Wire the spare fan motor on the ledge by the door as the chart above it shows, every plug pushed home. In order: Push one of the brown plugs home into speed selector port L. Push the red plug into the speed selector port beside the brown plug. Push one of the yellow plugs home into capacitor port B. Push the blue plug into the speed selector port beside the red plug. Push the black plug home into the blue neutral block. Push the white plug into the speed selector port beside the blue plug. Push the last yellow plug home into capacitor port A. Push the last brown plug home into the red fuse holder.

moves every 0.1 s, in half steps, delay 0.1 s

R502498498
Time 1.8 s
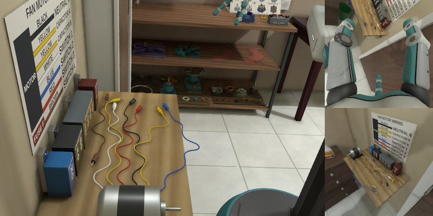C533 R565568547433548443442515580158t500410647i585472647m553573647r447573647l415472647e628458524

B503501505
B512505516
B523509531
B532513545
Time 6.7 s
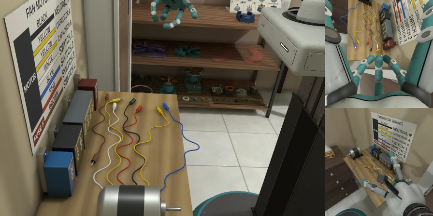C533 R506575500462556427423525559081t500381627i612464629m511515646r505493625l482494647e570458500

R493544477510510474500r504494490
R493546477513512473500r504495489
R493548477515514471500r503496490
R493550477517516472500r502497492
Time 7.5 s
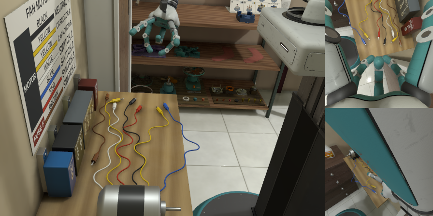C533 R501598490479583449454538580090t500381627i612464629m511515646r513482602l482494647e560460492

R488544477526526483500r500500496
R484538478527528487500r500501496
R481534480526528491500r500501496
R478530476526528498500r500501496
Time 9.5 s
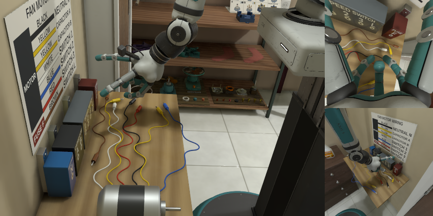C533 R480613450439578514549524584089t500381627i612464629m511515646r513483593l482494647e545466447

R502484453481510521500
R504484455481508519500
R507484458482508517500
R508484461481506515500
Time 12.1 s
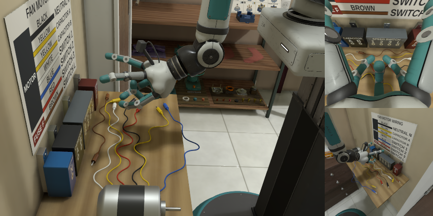C533 R481606423417556494540567563089t500381627i612464629m511515646r513483593l482494647e546470433

R486528483502466501500
R487528481502466501500
R487528481500464500500
R487526481500464500500
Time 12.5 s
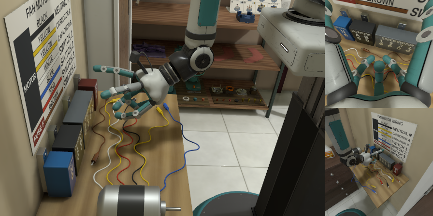C533 R478612419421556475523565572089t500381627i612464629m511515646r513483593l482494647e539476438

R486526483502466501500
R486528483501466503500
R484528483501464503500
R485528481502464501500
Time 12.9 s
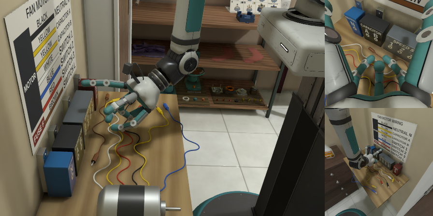C533 R475618414429556458506564576089t500381627i612464629m511515646r513483593l482494647e532483445

R487526481500466500500
R488526484499468502500
R490520486499472502500
R490514491502478501500
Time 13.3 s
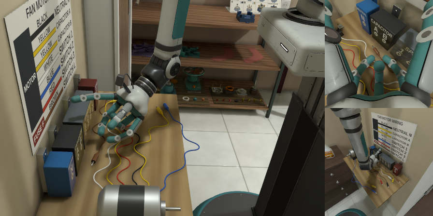C533 R472624409442556441485563576089t500381627i612464629m511515646r513483593l482494647e527490449

R495510494502486501500
R499506496500490500500
R501502498
hold
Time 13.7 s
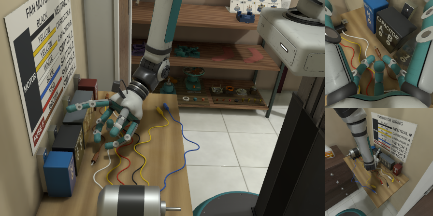C533 R470628406451556433473563573089t500381627i612464629m511515646r513483593l482494647e526494451

hold
hold
R495508494
R490520486499500502500
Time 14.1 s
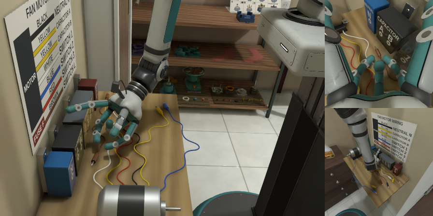C533 R470629406451556433472563573089t500381627i612464629m511515646r513483593l482494647e525494451

R489528482
R491528482
R493524489
R497516495
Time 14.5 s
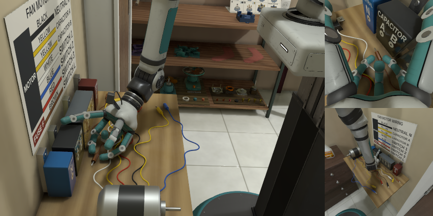C533 R467635402451556433472563573089t500381627i612464629m511515646r513483593l482494647e523500448

R500510500
R500508500l498503501
Rl495506502
Rm499503501l493508503
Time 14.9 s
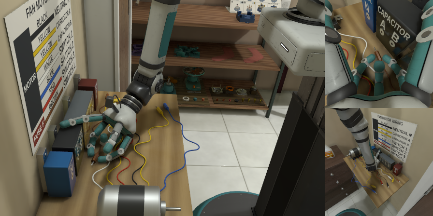C533 R467637402451556433472563572089t500381627i612464629m511513646r513483593l485491646e523503448

Rm498505502l491507503
Rm497507502l489507504
Rm497508502l488506504
R502502501
R502498501
hold
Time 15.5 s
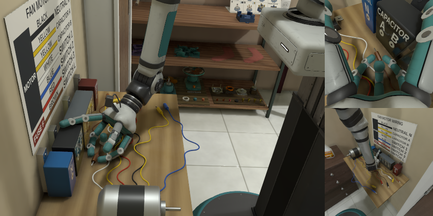C533 R467636401451555433472563572089t500381627i612464629m510515647r513483593l484493647e523503448

hold
hold
R503502499
hold
R503504499
R503504499
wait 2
Rm497491497l510503496
Rm496490496l512503494
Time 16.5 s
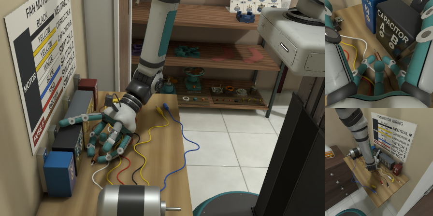C533 R467635401451556433472563572090t500381627i612464629m509517647r513483593l483495647e523502448

Rl511503494
Rm497496498l504503498
Rm496497498l502504499
hold
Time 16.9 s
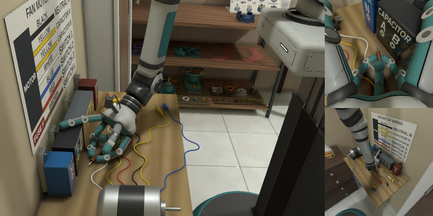C533 R467636401451556433472563573087t500381627i612464629m508511645r513483593l489495645e523503447

Rm496496498l503503499
hold
hold
hold
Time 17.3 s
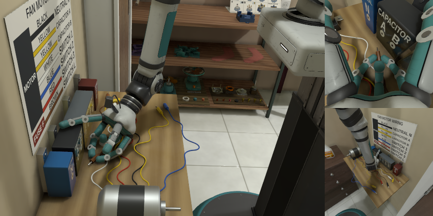C533 R467636401451556433472563573086t500381627i612464629m507511646r513483593l488495646e523503447

R505480506
R508460509
R510454514
R511462518
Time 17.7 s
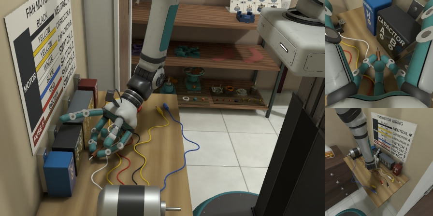C533 R468631402451556433472563573086t500381627i612464629m507511646r513483593l488495646e524499448

R507478513
R503492505
hold
hold
R507494517498512499500
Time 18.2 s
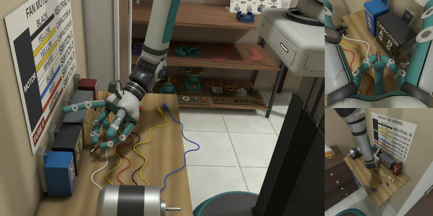C533 R468627404451556433472563573086t500381627i612464629m507511646r513483593l488495646e526494450

R513492531498524499500
R515490540499532497500
R514490544499534497500
R512492548498536499500
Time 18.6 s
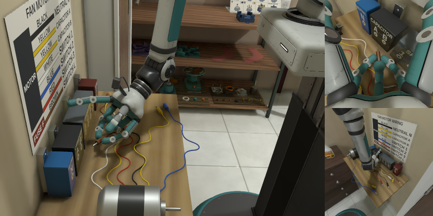C533 R470626409442556441484564575086t500381627i612464629m507511646r513483593l488495646e527491450

R514494548498536499500
R515494547498536499500
R513494546498536499500
R512496548498536499500
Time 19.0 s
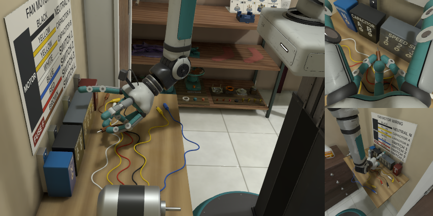C533 R472625420429556457506565576086t500381627i612464629m507511646r513483593l488495646e528489449

R515498547498536499500
R515498547498536499500
R513496546498536499500
R513496546500536500500
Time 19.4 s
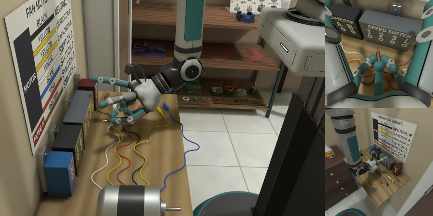C533 R475625429421556475524566571086t500381627i612464629m507511646r513483593l488495646e529488446

R511494545500536500500
R510496543498532499500
R505498537498528499500
R496500528499522502500
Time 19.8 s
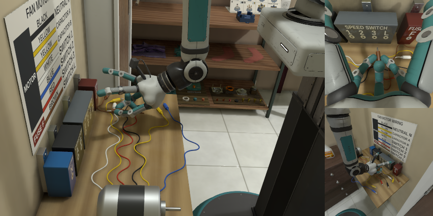C533 R477624440417556496542567561086t500381627i612464629m507511646r513483593l488495646e530487443

R486504517499514502500
R485506508
R488506505500502500500
hold
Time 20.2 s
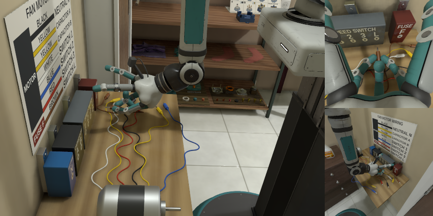C533 R474625445417556507550568554086t500381627i612464629m507511646r513483593l488495646e530488442

R499500502
hold
hold
hold
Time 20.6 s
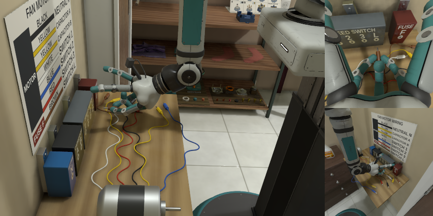C533 R473626445417556507550567554086t500381627i612464629m507511646r513483593l488495646e530489442

R493498502
R483498501501500498500
R481498500
R483498501
